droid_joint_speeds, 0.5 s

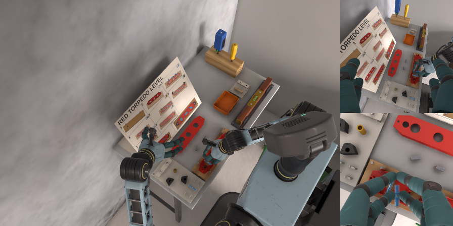R joints -2 34 -50 134 6 -86 126, 321 -76 870, 37 17 -91, 39 -92 -1, 0, tips 19 -6 130, 19 7 130, -19 12 131, -19 -10 131. L joints 40 37 -16 122 -91 90 -103, 435 83 1181, 17 -76 -63, -96 -28 9, 112, tips 19 66 131, 19 -66 131, -19 -66 131, -19 66 131. Torso joints 768. Base. Camera 114 412 2204, 31 -37 -88, -80 -60 -3

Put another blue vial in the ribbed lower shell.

[-0.10, 0.74, 0.33, -0.06, 0.81, 0.61, -0.69, 1.00, 0.000, 0.000, 0.000, 0.000, 0.000, 0.000, 0.000, 0.000, 0.000, 0.000, 0.000, 0.000, -0.01, 0.00, 0.00, 0.00, 0.00, 0.00, -0.01, 0.00, 0.000, 0.000, 0.000, 0.000, 0.000, 0.000, 0.000, 0.000, 0.000, 0.000, 0.000, 0.000, 0.002, 0.000, 0.000, 0.000]
